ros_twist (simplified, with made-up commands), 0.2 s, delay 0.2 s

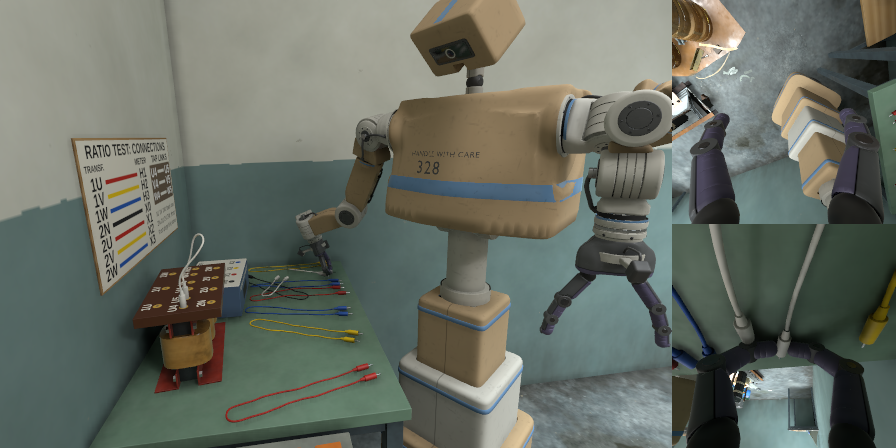R -77 -590 0, -25 29 -93, -77 -64 0, 9, tips 0 -15 129, 0 11 130. L 251 331 236, 0 0 -100, 47 -88 0, 126, tips 0 75 146, 0 -74 147. Base. Camera 880 400 531, -69 -69 -23, -70 71 -3

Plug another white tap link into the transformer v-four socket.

right_twist: {linear: {x: 0.023, y: -0.003, z: 0.088}, angular: {x: -0.14, y: -0.01, z: 0.04}}
right_gripper: {position: 0.000}
right_thumb: {thumb_x: 0.000, thumb_y: -0.021, thumb_z: 0.018}
right_index: {index_x: 0.000, index_y: 0.043, index_z: 0.039}
left_twist: {linear: {x: 0.000, y: 0.000, z: 0.000}, angular: {x: 0.00, y: 0.00, z: 0.00}}
left_gripper: {position: 0.126}
left_thumb: {thumb_x: 0.000, thumb_y: 0.000, thumb_z: 0.000}
left_index: {index_x: 0.000, index_y: 0.000, index_z: 0.000}
cmd_vel: {linear: {x: 0.000, y: 0.000}, angular: {z: 0.00}}
